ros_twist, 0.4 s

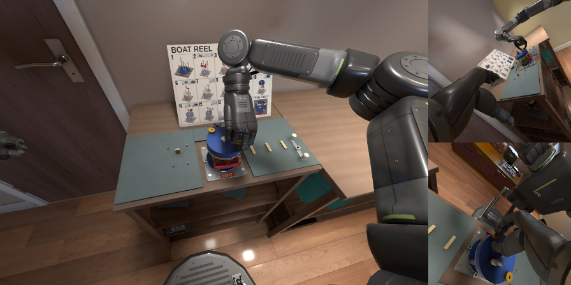R 422 -164 133, 4 2 -100, -100 0 -4, 20, tips 16 29 124, 23 64 126, 6 63 125, -10 40 66, -21 39 60. L 389 346 186, 21 -45 -87, -37 78 -50, 96, tips 15 12 123, 21 -106 124, 4 -106 125, -13 -107 122, -28 -104 102. Base. Head -13 40. Camera 157 -17 460, 63 -17 -76, -22 -97 4

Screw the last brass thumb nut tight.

right_twist: {linear: {x: -0.001, y: -0.002, z: 0.001}, angular: {x: -0.02, y: 0.00, z: 0.08}}
right_gripper: {position: 0.012}
right_thumb: {thumb_x: -0.001, thumb_y: 0.012, thumb_z: 0.001}
right_index: {index_x: 0.000, index_y: 0.002, index_z: 0.001}
right_middle: {middle_x: 0.000, middle_y: -0.007, middle_z: 0.001}
right_ring: {ring_x: 0.000, ring_y: 0.000, ring_z: 0.000}
right_little: {little_x: 0.000, little_y: 0.000, little_z: 0.000}
left_twist: {linear: {x: -0.001, y: 0.000, z: 0.001}, angular: {x: 0.00, y: 0.00, z: 0.00}}
left_gripper: {position: 0.096}
left_thumb: {thumb_x: 0.000, thumb_y: 0.000, thumb_z: 0.000}
left_index: {index_x: 0.000, index_y: 0.000, index_z: 0.000}
left_middle: {middle_x: 0.000, middle_y: 0.000, middle_z: 0.000}
left_ring: {ring_x: 0.000, ring_y: 0.000, ring_z: 0.000}
left_little: {little_x: 0.000, little_y: 0.000, little_z: 0.000}
cmd_vel: {linear: {x: 0.000, y: 0.000}, angular: {z: 0.000}}
head: {pan: 0.00, tilt: 0.00}
